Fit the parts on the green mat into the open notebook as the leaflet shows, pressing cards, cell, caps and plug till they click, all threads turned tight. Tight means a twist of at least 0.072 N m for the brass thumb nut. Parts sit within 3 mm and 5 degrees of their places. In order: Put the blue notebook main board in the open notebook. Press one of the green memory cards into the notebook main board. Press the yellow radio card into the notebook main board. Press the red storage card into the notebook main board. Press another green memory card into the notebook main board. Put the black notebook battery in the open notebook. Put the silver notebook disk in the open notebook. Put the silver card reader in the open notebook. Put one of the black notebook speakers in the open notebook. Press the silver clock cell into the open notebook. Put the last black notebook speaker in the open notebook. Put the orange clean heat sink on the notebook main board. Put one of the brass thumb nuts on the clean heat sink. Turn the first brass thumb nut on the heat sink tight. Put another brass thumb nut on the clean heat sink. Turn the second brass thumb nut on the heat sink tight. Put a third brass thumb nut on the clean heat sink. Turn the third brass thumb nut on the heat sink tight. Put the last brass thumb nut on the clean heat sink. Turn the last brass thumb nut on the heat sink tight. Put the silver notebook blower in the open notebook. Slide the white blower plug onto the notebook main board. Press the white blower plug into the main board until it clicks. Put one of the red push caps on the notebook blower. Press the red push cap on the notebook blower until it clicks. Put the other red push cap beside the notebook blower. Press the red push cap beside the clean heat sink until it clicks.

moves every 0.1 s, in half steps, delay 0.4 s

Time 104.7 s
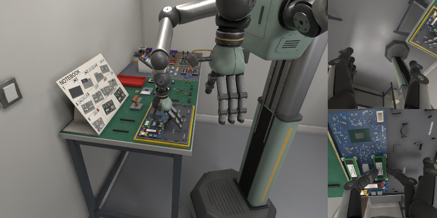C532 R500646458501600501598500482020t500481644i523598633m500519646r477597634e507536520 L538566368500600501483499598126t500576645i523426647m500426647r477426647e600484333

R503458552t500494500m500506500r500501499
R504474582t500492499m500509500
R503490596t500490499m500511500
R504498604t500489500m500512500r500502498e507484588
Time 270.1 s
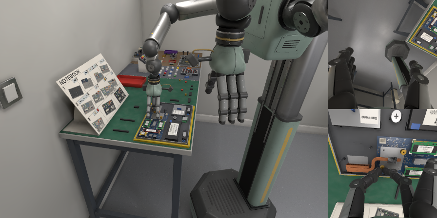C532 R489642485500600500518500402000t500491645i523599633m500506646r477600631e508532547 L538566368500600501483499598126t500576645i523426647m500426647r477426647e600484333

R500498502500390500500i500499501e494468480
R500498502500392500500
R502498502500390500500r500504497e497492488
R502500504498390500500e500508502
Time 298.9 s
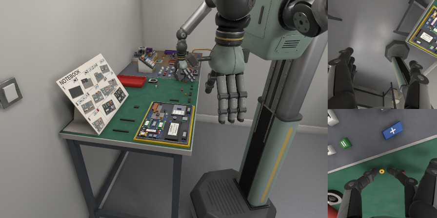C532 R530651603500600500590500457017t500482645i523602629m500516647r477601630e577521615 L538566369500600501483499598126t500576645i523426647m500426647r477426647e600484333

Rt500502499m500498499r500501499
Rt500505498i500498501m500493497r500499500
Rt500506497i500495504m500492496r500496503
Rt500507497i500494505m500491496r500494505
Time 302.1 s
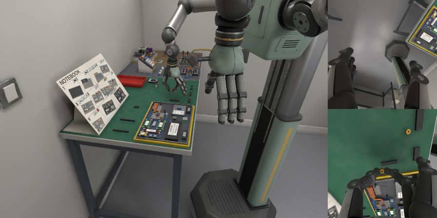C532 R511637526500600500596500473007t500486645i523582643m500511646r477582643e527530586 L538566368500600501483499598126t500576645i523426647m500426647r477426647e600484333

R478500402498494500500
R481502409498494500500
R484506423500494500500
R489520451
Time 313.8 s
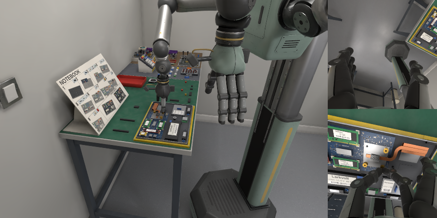C532 R500642484501600500475500597000t500492645i523590638m500506647r477591638e505522541 L538566368500600501483499598126t500576645i523426647m500426647r477426647e600484333

R502518502500608498500t500503499
R502516502500612498500m500496500
R502516502500614500500
R502516502500614500500
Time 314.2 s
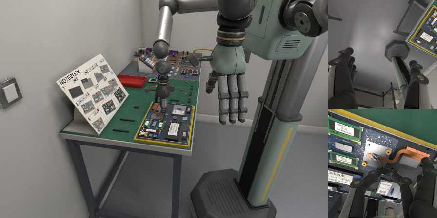C532 R500643484500600500499500600000t500491644i523590638m500505644r477590638e506526543 L538566368500600501483499598126t500576645i523426647m500426647r477426647e600484333

R502516502498614500500
R502516502500612500500m500495500e509532507
R502516502500614500500e506522501
R502516502500612500500e506522501
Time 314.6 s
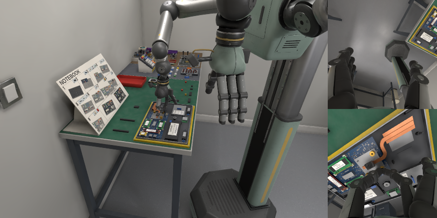C532 R500643484500600500573500568000t500492645i523590638m500506644r477590638e508533547 L538566368500600501483499598126t500576645i523426647m500426647r477426647e600484333

R500516504500612500500e509530505
R500516504500612500500e511534505
R500516504500614500500e511534505
R500516504500612500500e511530505
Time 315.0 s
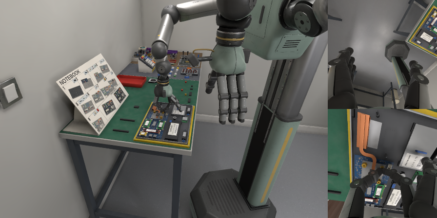C532 R501643483500600500600500491000t500492645i523590638m500506644r477590638e509537548 L538566368500600501483499598126t500576645i523426647m500426647r477426647e600484333

R501516506500612500500e510530503
R501516506500614500500e506516499
R501516506500614500500e504512498
R501516506502612500500e499504494
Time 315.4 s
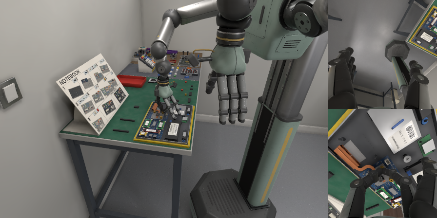C532 R501643483500600500560500420000t500492645i523590638m500505644r477590638e511542550 L538566368500600501483499598126t500576645i523426647m500426647r477426647e600484333

R503516508502612500500e502508498
R503516508500614500500e502506498
R503516508500614500500e502506498
R503516508500606498500e506518499
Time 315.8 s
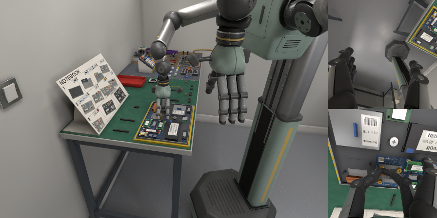C532 R500643483500600500481500402000t500492645i523590638m500505644r477590638e511543550 L538566368500600501483499598126t500576645i523426647m500426647r477426647e600484333

R505516508500566498500e506518499
R505516508502526500500
hold
hold
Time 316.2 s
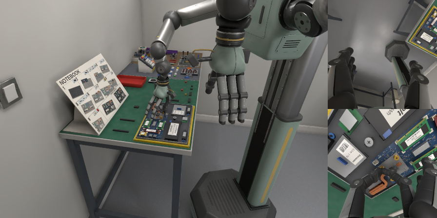C532 R500643483500600499415500447000t500491645i523590638m500505644r477590638e512544551 L538566368500600501483499598126t500576645i523426647m500426647r477426647e600484333

R505504508e496490498
R505494506500494498500t500502499i500503498m500499501r500503498e492476497
R503492506500454500500t500499500i500507495m500502501r500508494e489470493
R502494502500414500500t500497500i500511492m500504501r500511491
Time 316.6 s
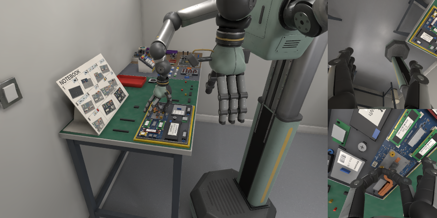C532 R500643483500600500410500456000t500491645i523590638m500505645r477590638e512544550 L538566368500600501483499598126t500576645i523426647m500426647r477426647e600484333

R504496502500394500500t500497500i500510493m500504500r500510492
R504498502498390500500t500502500m500498500r500506495
R502498502500388500500t500502499m500498499e491472489
R500498502500388500500t500504498i500498502m500494498r500497503
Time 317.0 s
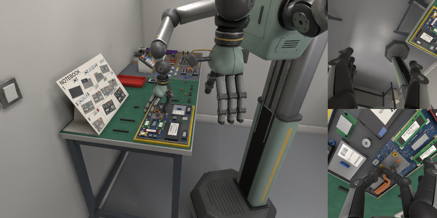C532 R500642484501600500430501429000t500490645i523596634m500507646r477597634e510539549 L537566368500600501483499598126t500576645i523426647m500426647r477426647e600484333

R500500502500390500500i500497503r500495504
R502500502500392500500t500503499i500496503r500494505e493476487
R502498500500392500500i500496503r500495504
R502498502500390500500i500497502r500494504
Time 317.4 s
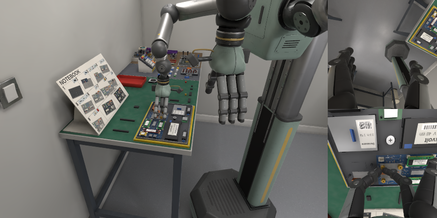C532 R500641484500600500507500400000t500491645i523602630m500507646r477602629e508533548 L538566368500600501483499598126t500576645i523426647m500426647r477426647e600484333

R502500502498390500500i500495504r500495504e494474484
R500500502498390500500i500494504r500496503
R500498502500390500500
R502498502500390500500i500497502r500498501e497490488
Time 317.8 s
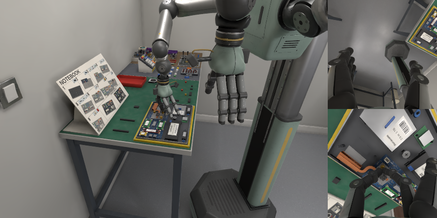C532 R501642484500600500578500438000t500492644i523597634m500506646r477596635e507528545 L538566368500600501483499598126t500576645i523426647m500426647r477426647e600484333

R502498500500392500500
R502500504500392500500e500502500
R500498504500390500500
R500500504500390500500e500500498
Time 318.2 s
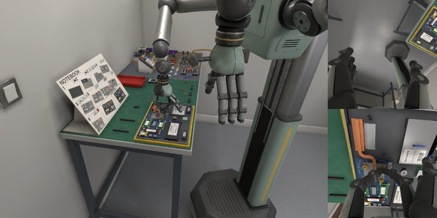C532 R500641484500600500598500517000t500492644i523591638m500506646r477592638e506523542 L538566368500600501483499598126t500576645i523426647m500426647r477426647e600484333

R502498502498390502500e500506502
R502500502498390500500e500502500
R500498502500390500500e500502496
R500500502500400500500e500504496
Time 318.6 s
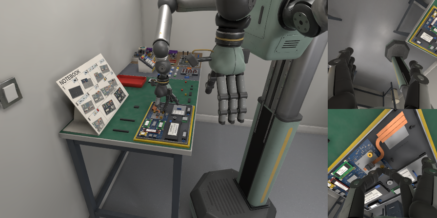C532 R500641484501600500553500585000t500492644i523591638m500506646r477591638e505522541 L538566368500600501483499598126t500576645i523426647m500426647r477426647e600484333

R502514502500438500500
R502522502500486500500
R504518502498542500500
R504516502498588500500
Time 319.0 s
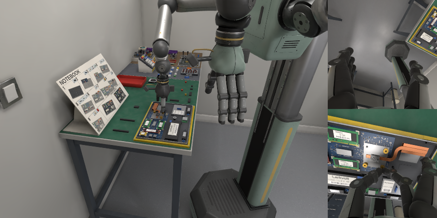C532 R500642484501600500476500597000t500492644i523591638m500506646r477591638e505523542 L538566368500600501483499598126t500576645i523426647m500426647r477426647e600485333

R502516502500608498500
R502516502500612498500
R502516502500614500500
R502516502500614500500
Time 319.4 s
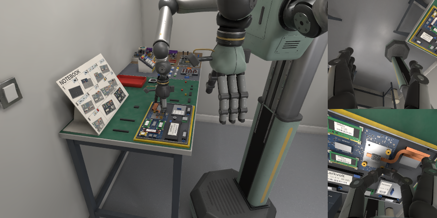C532 R500643484500600499499501600000t500492644i523591638m500506644r477591638e506526543 L538566368500600501483499598126t500576645i523426647m500426647r477426647e600485333

R502516502500612500500e509532507
R502516502500614500500
R502516502500610500500e506524501
R502516502500610500500e507524505
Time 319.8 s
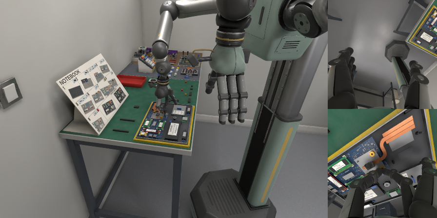C532 R500643484500600500573500568000t500492644i523591638m500506644r477591638e508533547 L538566368500600501483499598126t500576645i523426647m500426647r477426647e600485333

R500516504500614500500e509530505
R500516504500614500500
R500516504500612500500
R500516504500614500500
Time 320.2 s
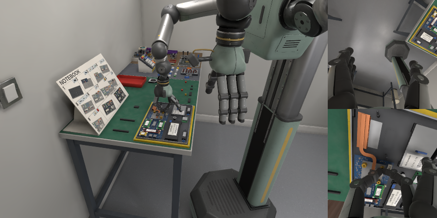C532 R501643484500600500600500492000t500492644i523591638m500506644r477591638e509537548 L538566368500600501483499598126t500576645i523426647m500426647r477426647e600484333

R501516506500614500500
R501516506500614500500e504512500
R501516506500612500500e500502496
R501516506502614500500e502506496
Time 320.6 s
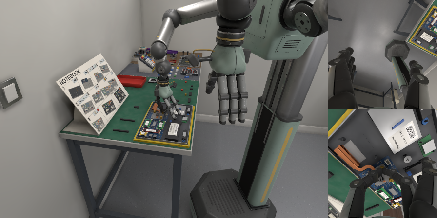C532 R500643483500600500560500420000t500492644i523591638m500506644r477591638e511543550 L538566368500600501483499598126t500576645i523426647m500426647r477426647e600484333

R503516506502612500500e502508496
R503516506500614500500e500504496
R503516508500612500500e502506498
R503516508500604500500e506516499
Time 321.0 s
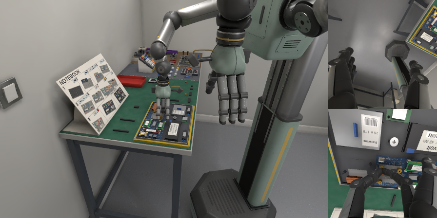C532 R500643483500600500481500402000t500492644i523591638m500506644r477591638e511544550 L538566368500600501483499598126t500576645i523426647m500426647r477426647e600484333

R505516508502566500500
R505516508
hold
R505516508500502498500
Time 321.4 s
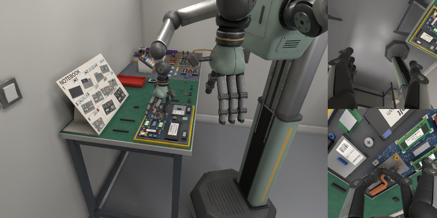C532 R500643483500600500415500447000t500492644i523591638m500505644r477591638e512544550 L538566368500600501483499598126t500576645i523426647m500426647r477426647e600484333

hold
hold
R505504508e496492496
R505492506500494500500t500501500i500503498m500499501r500503498e489474495
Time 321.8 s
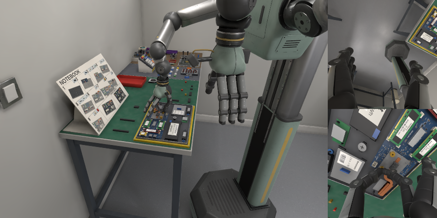C532 R500643483500600500410500456000t500492644i523591638m500505644r477591638e512544550 L538566368500600501483499598126t500576645i523426647m500426647r477426647e600484333

R505492506500454500500t500498500i500508494m500502501r500508494e489472493
R502494502500414500500t500497500i500511492m500504501r500510492e491474491
R504496502500394500500i500509493r500509493
R502498500500390500500t500501501m500500501r500506495
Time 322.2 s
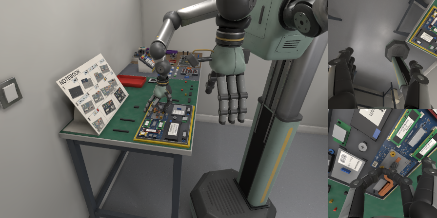C532 R500642484501600500411501454000t500491644i523591638m500506645r477591638e511542550 L538566368500600501483499598126t500576645i523426647m500426647r477426647e600484333

R502500502500392500500t500504500m500496500e491474487
R500498502498390500500
R500498502498388500500t500501499m500498499
R502500502500388500500t500503499i500498502m500495498r500497503
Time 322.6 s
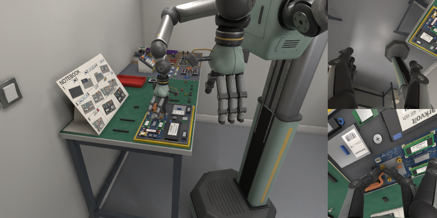C532 R501642484501600500465501406003t500489645i523602630m500509646r477601630e509537549 L538566368500600501483499598126t500576645i523426647m500426647r477426647e600484333

R502500502500390502500t500503499i500496503r500496504e492474483
R502498502500392500500i500495504m500495498r500495505
R502498502500392500500i500496503r500494505e492468481
R502498502500390500500i500494504r500497503
